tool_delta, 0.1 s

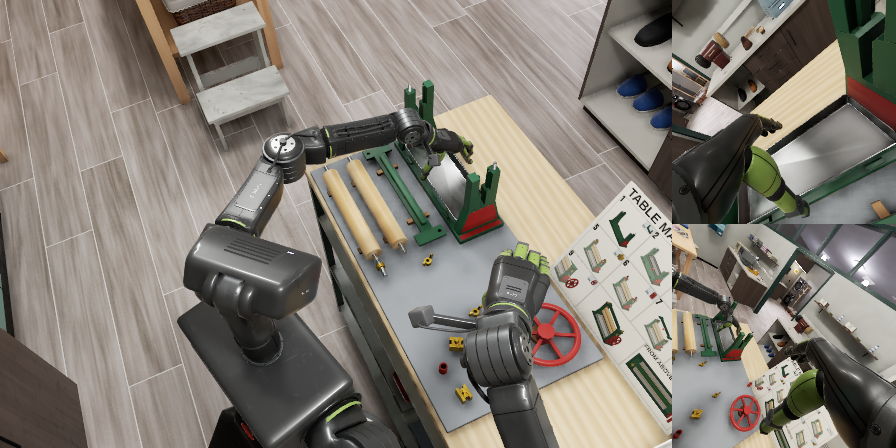R 162 836 429, 12 94 32, 35 -34 87, 96, tips 15 -12 123, 21 106 124, 4 106 125, -13 107 122, -28 104 102. L 153 1232 990, -1 100 0, -92 -1 -38, 96, tips 15 18 120, 21 -110 122, 4 -112 122, -13 -113 118, -28 -110 98. Base. Camera 1310, -9 82 56, 99 11 0

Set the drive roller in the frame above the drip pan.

R500500500 L501501461500500500500t500500500i501496497m500499500r500501501l500500500 B500500500
